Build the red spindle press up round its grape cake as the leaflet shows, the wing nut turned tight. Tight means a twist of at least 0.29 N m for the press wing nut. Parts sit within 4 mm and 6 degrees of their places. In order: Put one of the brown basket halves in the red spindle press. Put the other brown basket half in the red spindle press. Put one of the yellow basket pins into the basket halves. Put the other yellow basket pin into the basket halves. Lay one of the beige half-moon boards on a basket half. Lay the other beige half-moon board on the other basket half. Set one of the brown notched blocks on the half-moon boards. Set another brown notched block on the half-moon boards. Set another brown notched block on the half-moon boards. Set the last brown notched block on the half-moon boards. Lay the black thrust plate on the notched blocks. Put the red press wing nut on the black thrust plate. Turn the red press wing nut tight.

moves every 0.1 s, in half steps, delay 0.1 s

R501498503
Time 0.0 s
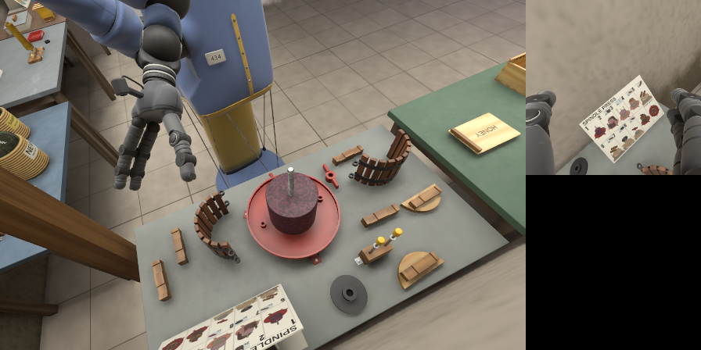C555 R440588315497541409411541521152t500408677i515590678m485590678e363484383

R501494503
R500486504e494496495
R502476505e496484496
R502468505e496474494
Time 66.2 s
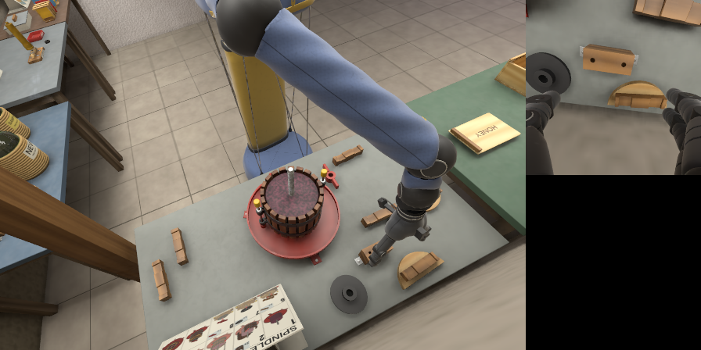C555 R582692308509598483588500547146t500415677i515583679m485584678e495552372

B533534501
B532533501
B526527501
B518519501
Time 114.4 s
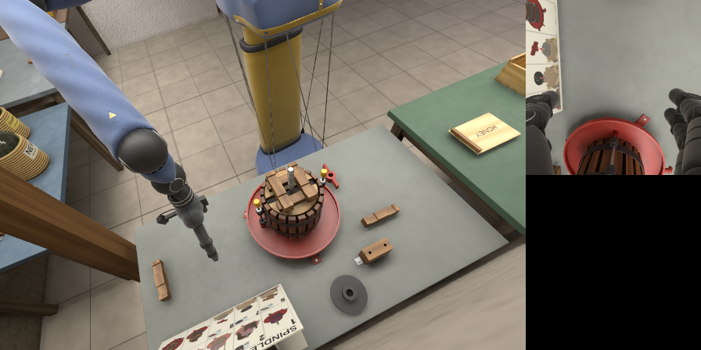C555 R433679321502599489457511590151t500413677i515586678m485586678e367539399

R394546453494500519500
R397544452496500518500
R396548454497500516500
R396546454499500517500e541516461
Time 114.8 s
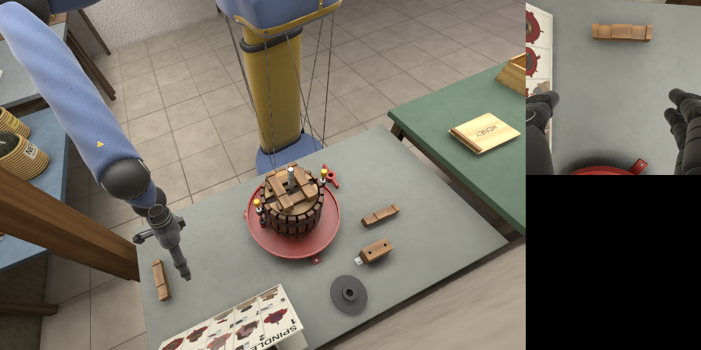C555 R410689311490599486456508589151t500413677i515586678m485586678e370540397

R398546455499500517500
R413546459500500515500
R428548470501500512500
R458546481
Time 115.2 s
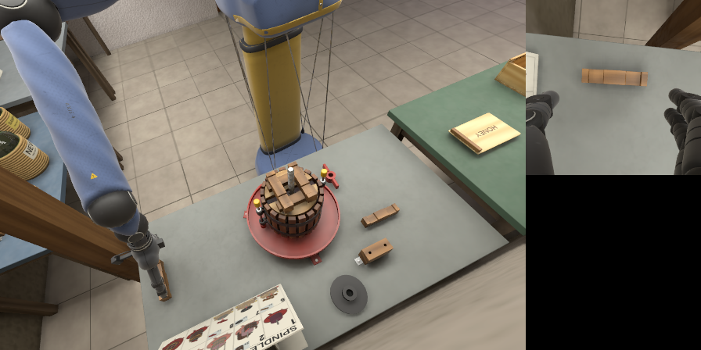C555 R387701300479597488456501590151t500413677i515586678m485586678e380546388

R481544494498500504500e529546480
R495528502498500504500e517540490
Re512522492
hold
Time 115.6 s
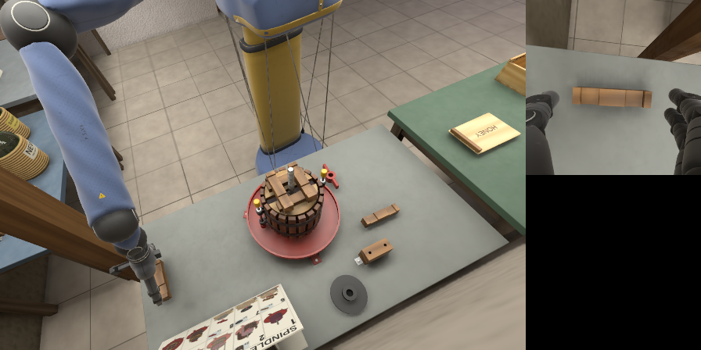C555 R383709298476596488456500590151t500413677i515586678m485586678e382551387

hold
hold
hold
R500496500
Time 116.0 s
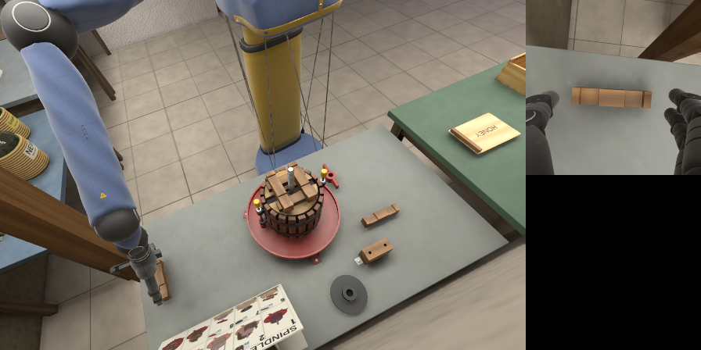C555 R383709298476596488456500590151t500413677i515586678m485586678e382551386

hold
hold
hold
R501514503e514526493
R503532503501500498500e515542496
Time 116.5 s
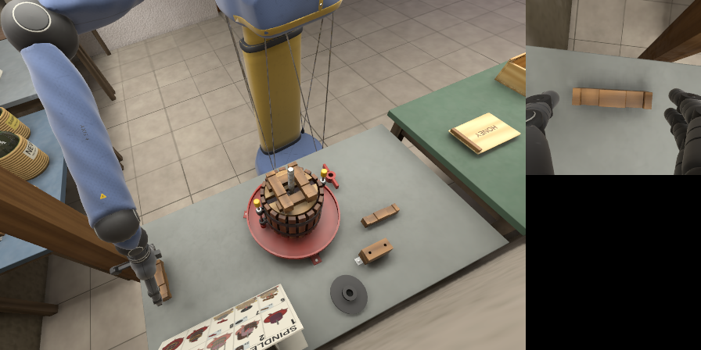C555 R383709298476596488456500590151t500413677i515586678m485586678e383552386

R502542505e518550495
R501540503e517550497
R503532503e518542495
R501524503e522528490
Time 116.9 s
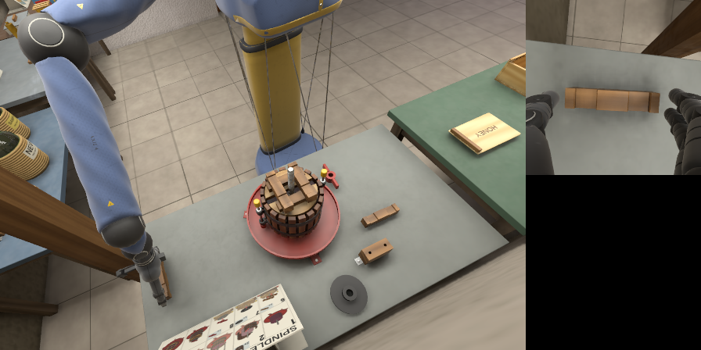C555 R383719298477597489456500590151t500413677i515586678m485586678e385561386

R501510503
hold
hold
hold
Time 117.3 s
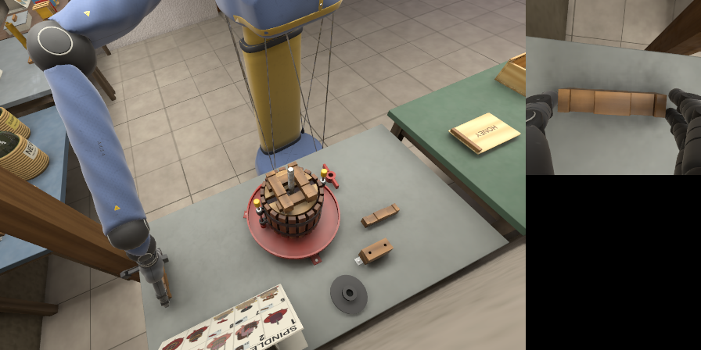C555 R383721298477597488456500590151t500413677i515586678m485586678e385561385

Rt500504500i500495500m500496500
Rt500511500i500489500m500489500
Rt500505501i500495501m500496501
Rt500498499i500498500m500499499
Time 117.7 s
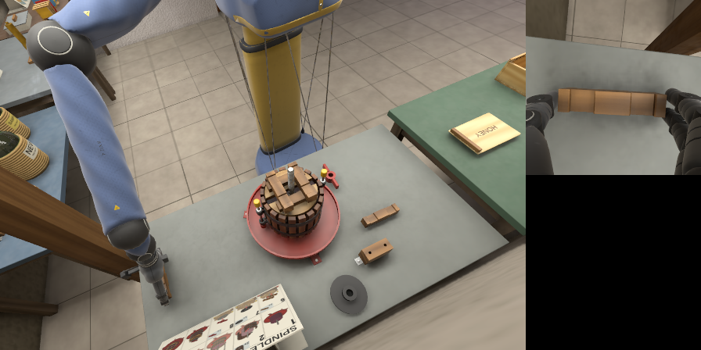C555 R383721298477597488456500590138t500419677i515579678m485579678e385561385

Rt500502501i500495501m500497501
Rt500513503i500487502m500488502
Rt500523504i500481503m500482503
Rt500523504i500481503m500482503
R501492503t500523503i500480502m500482502
R501476503t500523503
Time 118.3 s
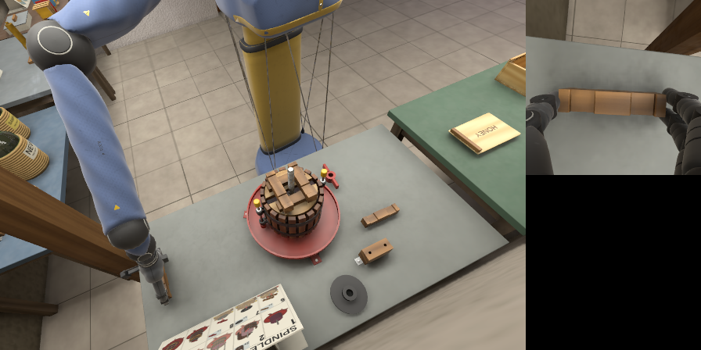C555 R383721298477597488455500590134t500420678i515577679m485577679e385561386

R501456503
R501442503
R501442503
R501464503
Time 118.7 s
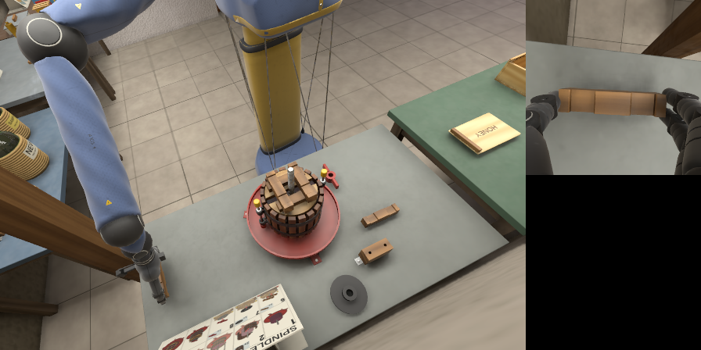C555 R383714298477596488456500590134t500420678i515577678m485577679e382557388

R499486502
hold
hold
R509470509500496500500
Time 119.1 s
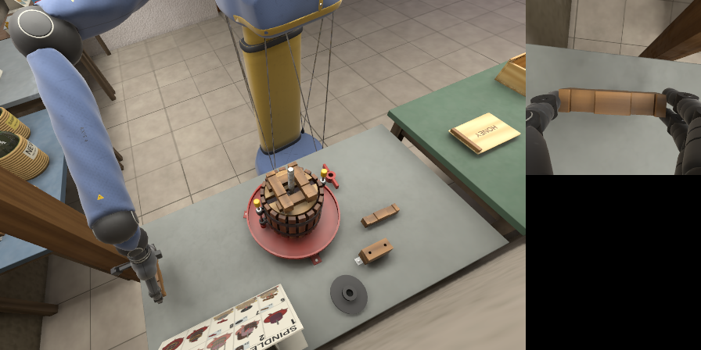C555 R384710298477597488455500590134t500420678i515577678m485577679e380555388

R522442519498492499500
R545430537498482499500
R564434552500474500500
R579436559502468501500
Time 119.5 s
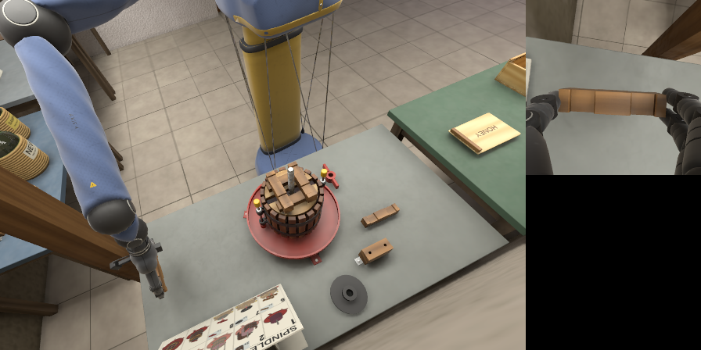C555 R388701301478596486449501586134t500420678i515577678m485577679e373550394

R583440561502466501500
R584440561502466501500e473480525
R584440561503466499500e480482522
R583438561503466499500e480484522
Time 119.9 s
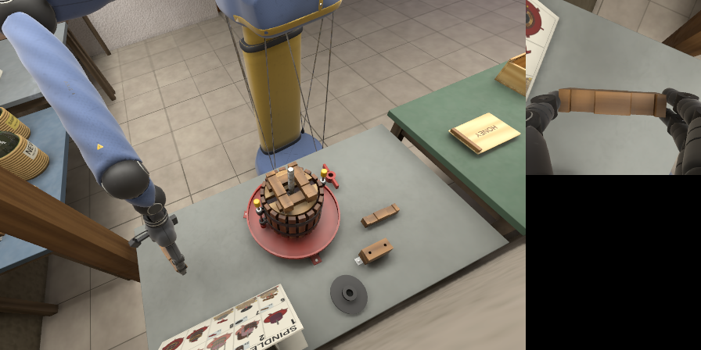C555 R405689313481596480430501571134t500420678i515577678m485577679e365545402

R582438562503466499500
R582438562502466501500
R584440563502466501500
R584440561503466499500
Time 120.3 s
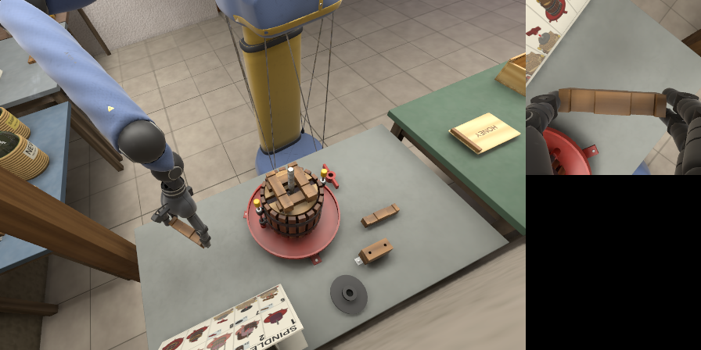C555 R425674328487596476413500548134t500420678i515577678m485577679e359542408

R587440560503466499500
R587444560501464498500
R589448561502464501500
R592450560502464501500e515490480
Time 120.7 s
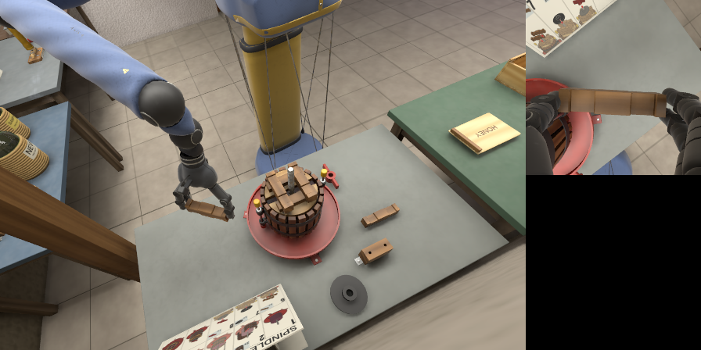C555 R441664339493596474404500527134t500420678i515577678m485577679e359541409

R595454557503464499500e520484474
R598460554503464499500
R601464553502464501500
R604468551502464501500
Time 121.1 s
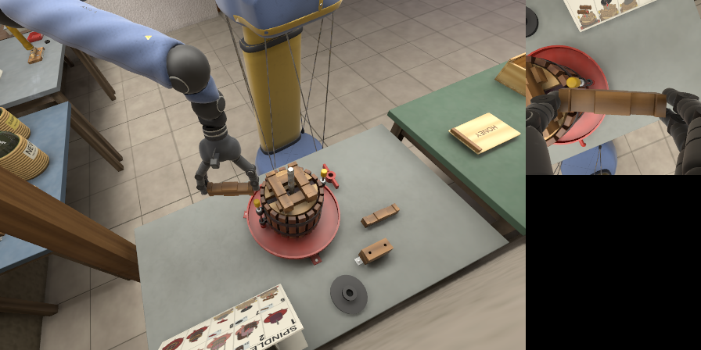C555 R460654350499596473400500501134t500420678i515577678m485577679e363538403

R606472547503464499500
R609476540501466498500e559484445
R605480533501470498500
R596492525500474500500
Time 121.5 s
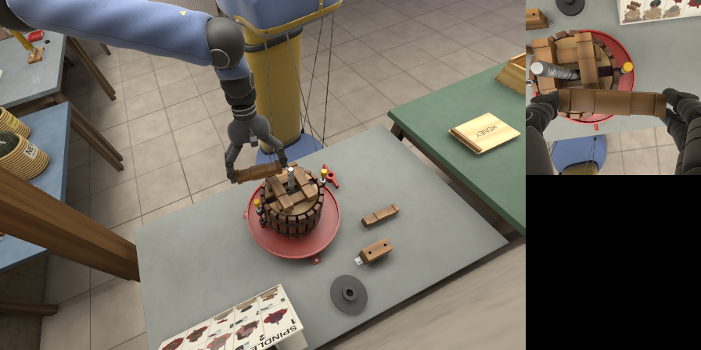C555 R485648360507596474404499473134t500420678i515577678m485577679e380534388

R577508519502478501500
R545526511
R517534505501496498500
R502526505
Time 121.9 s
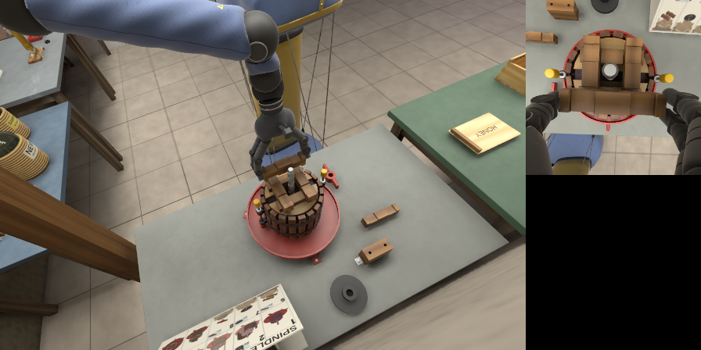C555 R499651363509597476408498461134t500420678i515577678m485577679e389535381

hold
hold
hold
hold
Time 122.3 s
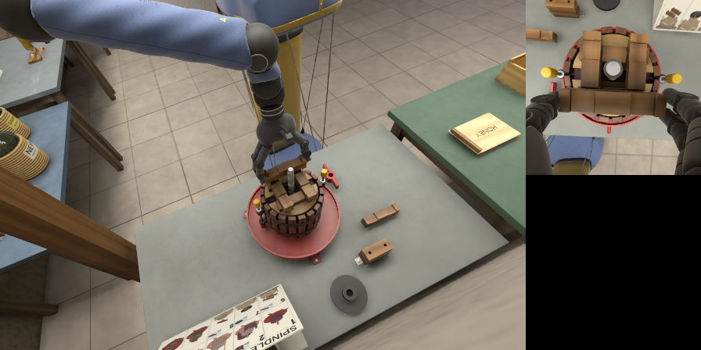C555 R499654363510597476408499460134t500420678i515577678m485577679e390537380

hold
R501498503
R499502502
R499506502498498499500
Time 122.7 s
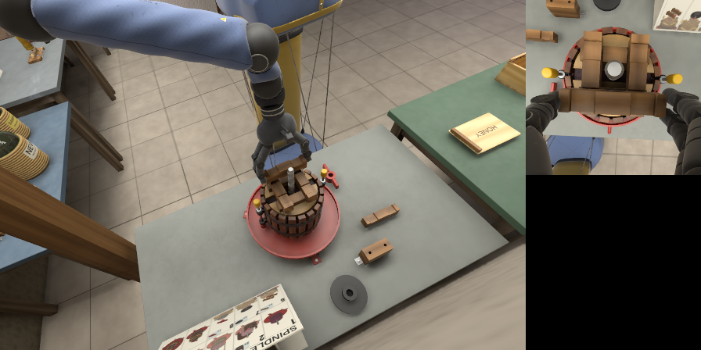C555 R499654363510597476408499460134t500420678i515577678m485577679e390537380

R500508504e495498502
R500508504
R504506502
R501506503
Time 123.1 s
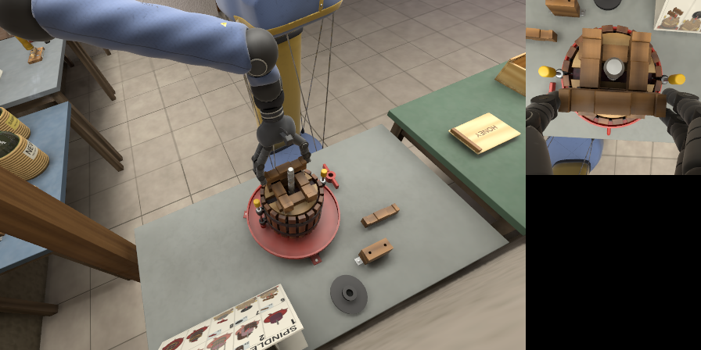C555 R499657363510596475409499460134t500420678i515577678m485577679e390537380

R501506503t500522503i500479503m500482503
R499506502
R501508503
R501506503
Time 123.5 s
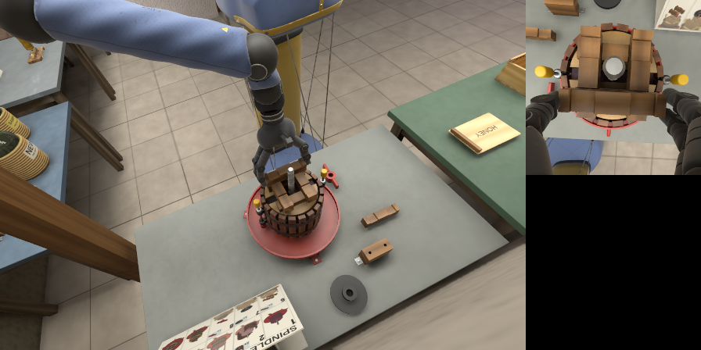C555 R499659363510596475408499460134t500420678i515577678m485577679e390538380

hold
R501496503
hold
hold
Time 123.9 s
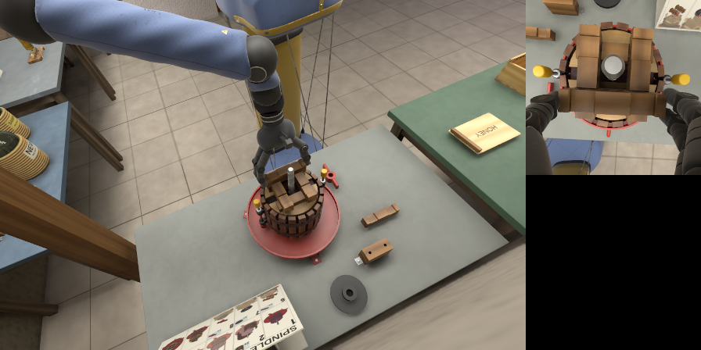C555 R499660363510596475408500460134t500420677i515577678m485577679e390538380

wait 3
R503498503499500502500t500513502i500488502m500489502
Rt500502500i500498500m500498500
Rt500499500i500501500m500501500
R500496504t500498500i500503500m500503500
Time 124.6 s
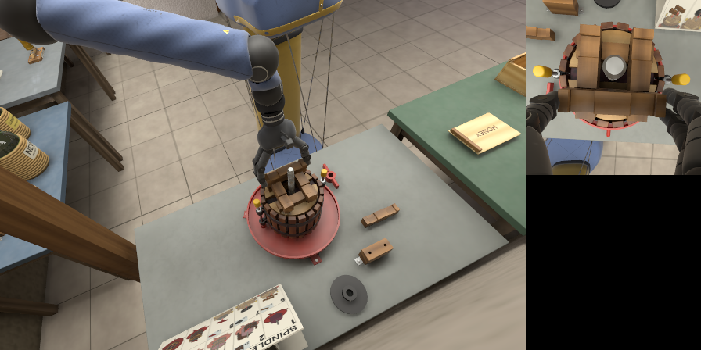C555 R499660363510596475408499460136t500418677i515577678m485578678e391538380

Rt500497501i500504501m500504501
Rt500497501i500504501m500504501
R501496503i500502500m500502500
Rt500499500i500502500m500501500
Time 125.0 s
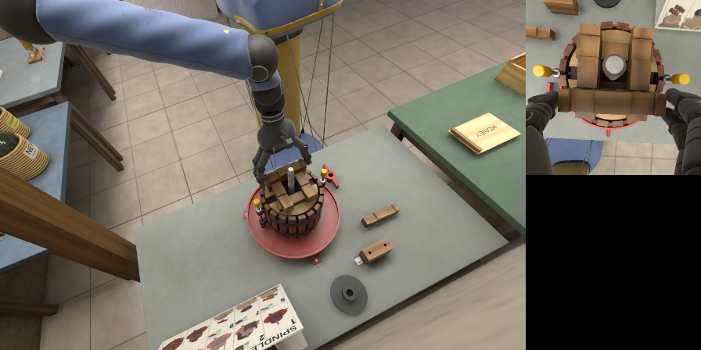C555 R499660363510596475408499460146t500414678i515583679m485583679e391538380

R501492503t500498499i500503499m500503499
R502466501
R510442498
R540442478497494503500
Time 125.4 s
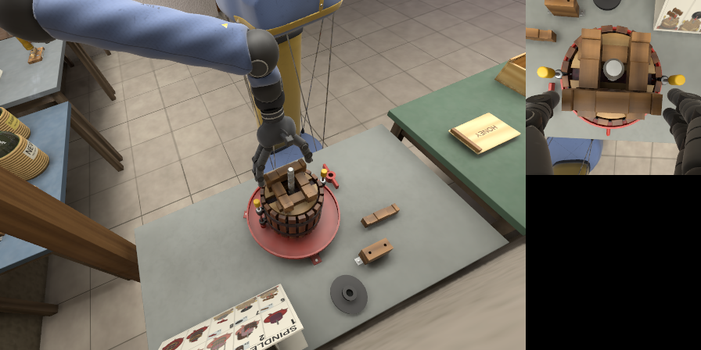C555 R499655363510596475408499460149t500413677i515585678m485585678e390537380

R574460456493490506500i500501500e577474453
R599488443492488508500e605480441
R607510442490488507500e610498444
R605526450489490504500e607514451
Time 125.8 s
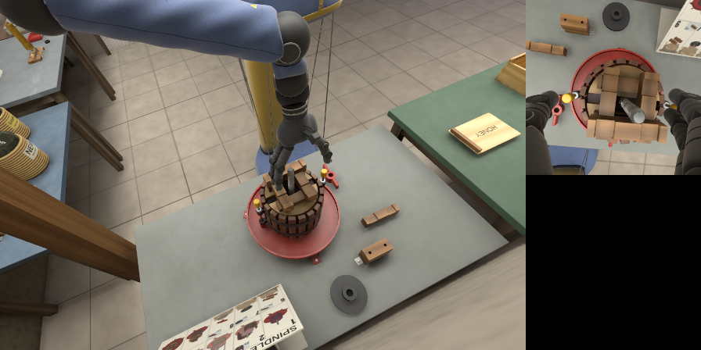C555 R518650351508595471412493453151t500412676i515586678m485585678e411532369

R604532458488492501500e606518457
R602544473490496498500e604526463
R603554484491498496500
R603562495492502494500
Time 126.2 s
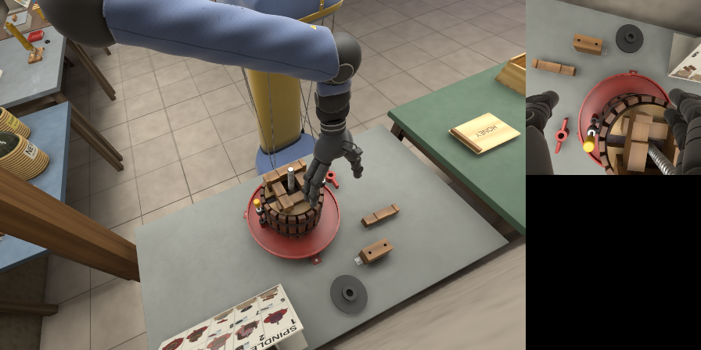C555 R540660344509594466414490450151t500412676i515586678m485585678e435536360

R600568502492504492500
R594576511492506492500
R590580518493508490500
R586582523494508489500
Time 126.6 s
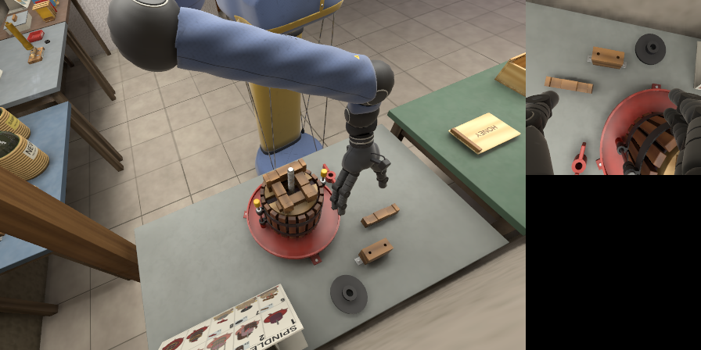C555 R558673344511592462412491453151t500412676i515586678m485585678e451545357

R584584524496508489500e575572503
R579584524496508489500e574568506
R577584523498508490500
R564580519498506490500
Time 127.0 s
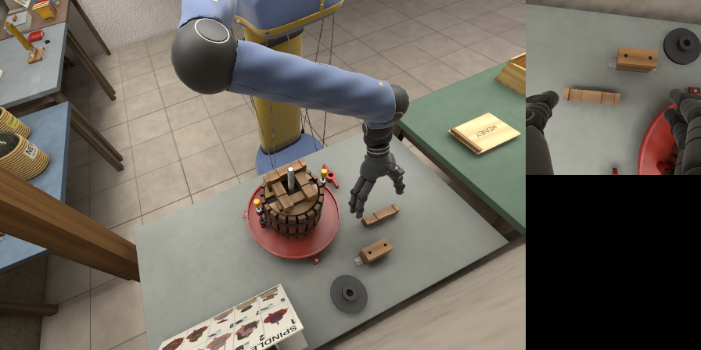C555 R578694348514590459408496460151t500412676i515586678m485585678e474562358

R550572516497504492500
R527562512498502495500
R510550507
R500528504
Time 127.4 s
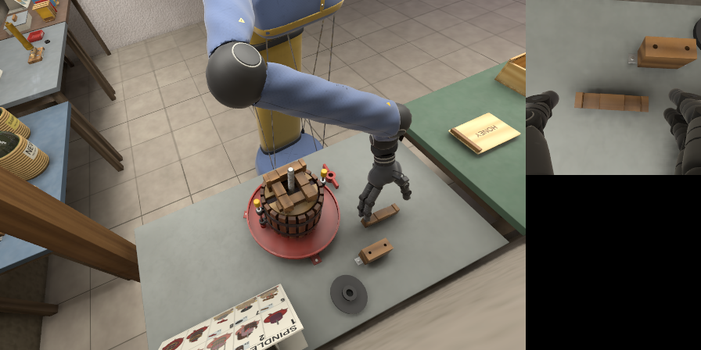C555 R586706350516589458408499462151t500412676i515586678m485585678e480571360

hold
hold
hold
R500516500
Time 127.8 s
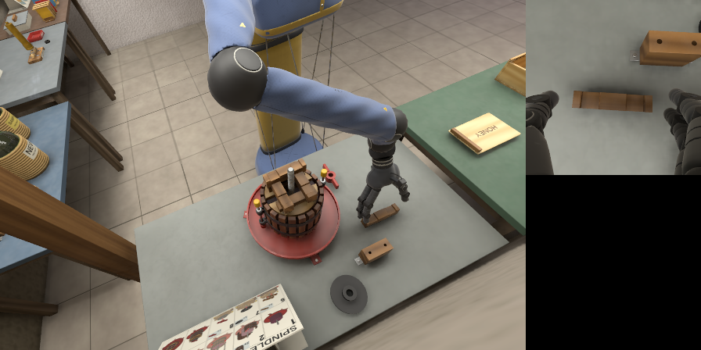C555 R586709350517589458408499462151t500412676i515586678m485585678e480574361

R500534500498502499500
R499544502
R498542504
R498534504
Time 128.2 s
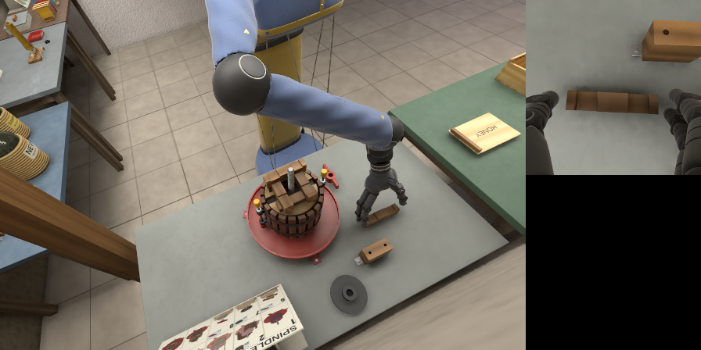C555 R586716350517589457407499463151t500412676i515586678m485585678e481578362

R501524503
R501512503
hold
hold
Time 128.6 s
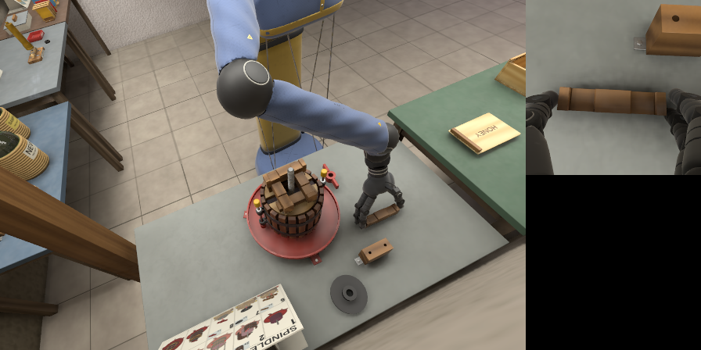C555 R585721350517589457407499463151t500412676i515586678m485585678e482581363

Rt500505500i500495500m500496500
Rt500510500i500492500m500493500
Rt500506502i500495502m500496502
Rt500501500i500498500m500498500
Rt500496500m500496500
Ri500502499m500498499
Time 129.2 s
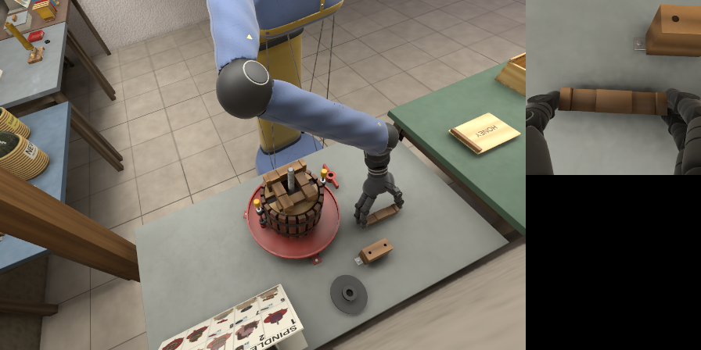C555 R585721350517589457407500462139t500419677i515580679m485581679e482581363

Rm500501499
Rt500510502i500494501m500496501
Rt500520503i500484503m500488503
Rt500527503i500479503m500482503
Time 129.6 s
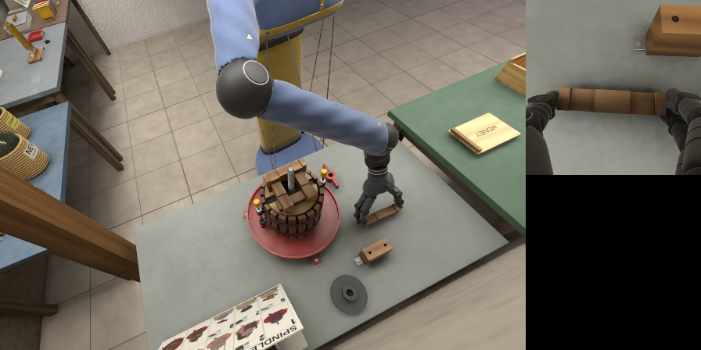C555 R585721350517589457407500462136t500420678i515578678m485578678e482581363

R501494503t500523503m500481503
R501478503t500523503i500480503m500480503
R499458502
R499444502
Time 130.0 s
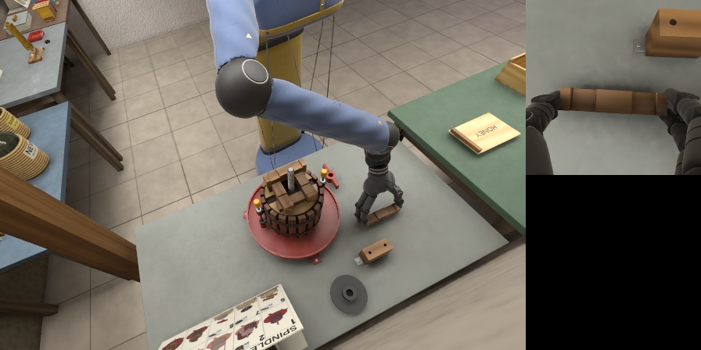C555 R586718350517589457407500462134t500421678i515578678m485578679e482580363

R501446503
R501464503
R501486503
hold
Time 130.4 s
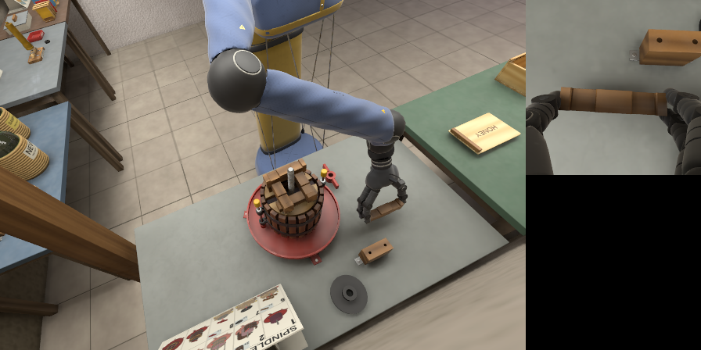C555 R585710350517589457407500462134t500421678i515578678m485578679e480575361

hold
R492470499
R479440497500498500500
R457418490500496500500e444440484
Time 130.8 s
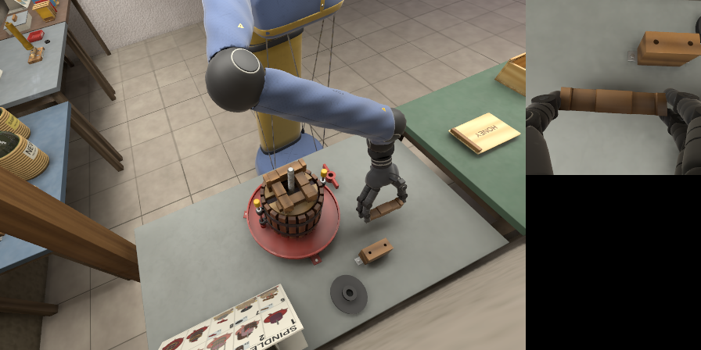C555 R583704349517589457408500462134t500421678i515578678m485578679e477571360

R435414484500496500500
R423410477500494500500
R419410475502494501500
R420410478501494503500
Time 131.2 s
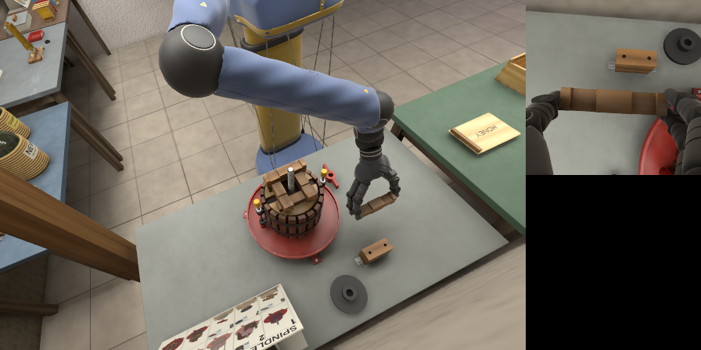C555 R568686345519589458409500458134t500421678i515578678m485578679e457557358

R419410480501494503500
R419410481500496500500
R415412484500496500500e389442519
R411416489
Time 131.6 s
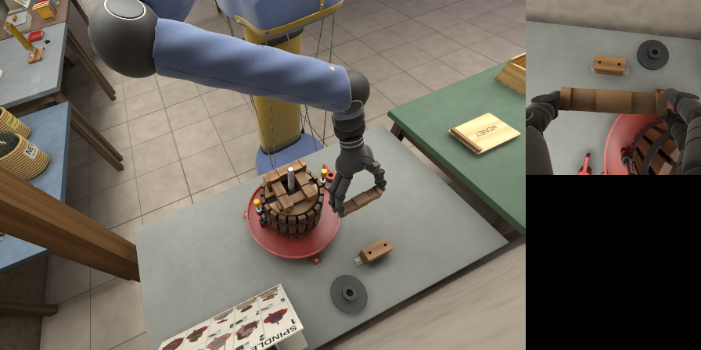C555 R550668341521589459411500455134t500421678i515578678m485578679e435545361

R407420492
R402428500
R398438508501504503500
R394450517501506503500
